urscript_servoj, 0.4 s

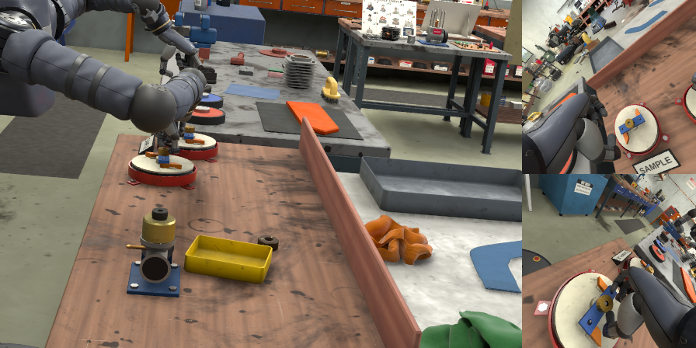R joints 75 21 -87 102 96 -58 -36, 402 70 63, 1 0 -100, -34 94 -1, 21, tips 8 21 107, 17 70 107, 6 43 74, -10 40 66, -22 39 60. L joints 122 84 -111 139 69 -75 60, 422 300 201, 0 0 -100, -100 -4 0, 21, tips 17 -22 106, 17 -72 108, 6 -44 74, -10 -40 66, -22 -39 59. Torso joints 704. Camera 432 -1892 635, 10 95 -29, 99 -7 11
servoj([1.3094, 0.3691, -1.5244, 1.7728, 1.6669, -1.0210, -0.6227]) # right
rq_move(199) # right
set_thumb([0.008, 0.021, 0.107]) # right
set_index([0.017, 0.070, 0.107]) # right
set_middle([0.006, 0.043, 0.074]) # right
set_ring([-0.010, 0.040, 0.066]) # right
set_little([-0.022, 0.039, 0.060]) # right
servoj([2.1372, 1.4598, -1.9397, 2.4202, 1.2027, -1.3066, 1.0448]) # left
rq_move(199) # left
set_thumb([0.017, -0.022, 0.106]) # left
set_index([0.017, -0.072, 0.108]) # left
set_middle([0.006, -0.044, 0.074]) # left
set_ring([-0.010, -0.040, 0.066]) # left
set_little([-0.022, -0.039, 0.059]) # left
set_torso([0.704])

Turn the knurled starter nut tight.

servoj([1.2944, 0.4500, -1.5167, 1.8129, 1.6996, -1.0333, -0.6722]) # right
rq_move(206) # right
set_thumb([0.018, 0.023, 0.106]) # right
set_index([0.017, 0.071, 0.107]) # right
set_little([-0.021, 0.039, 0.060]) # right
servoj([2.1337, 1.4505, -1.9421, 2.4129, 1.2011, -1.3034, 1.0476]) # left
set_thumb([0.016, -0.022, 0.107]) # left
set_index([0.016, -0.073, 0.108]) # left
set_little([-0.021, -0.040, 0.059]) # left
